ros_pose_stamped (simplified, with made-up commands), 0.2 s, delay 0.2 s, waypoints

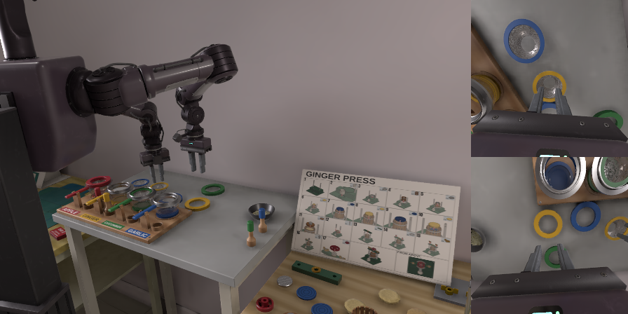R 466 -282 139, -1 0 -100, 30 95 0, 31. L 533 -74 61, 0 0 -100, 68 -74 0, 22. Base. Camera -748 -776 636, 91 26 -33, 25 -97 -7
right_pose: {position: {x: 0.4665, y: -0.2818, z: 0.1390}, orientation: {x: -0.151, y: -0.989, z: -0.002, w: 0.003}}
right_gripper: {position: 0.0311}
left_pose: {position: {x: 0.5332, y: -0.0741, z: 0.0611}, orientation: {x: 0.932, y: 0.363, z: -0.002, w: 0.001}}
left_gripper: {position: 0.0223}
base: {forward: 0.0000, left: 0.0000, turn_left: 0.000}

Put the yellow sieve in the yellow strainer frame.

right_pose: {position: {x: 0.4670, y: -0.2823, z: 0.1388}, orientation: {x: -0.151, y: -0.989, z: -0.001, w: -0.001}}
left_pose: {position: {x: 0.5334, y: -0.0738, z: 0.0491}, orientation: {x: 0.932, y: 0.362, z: 0.000, w: 0.003}}
base: {forward: 0.0001, left: 0.0002, turn_left: 0.000}
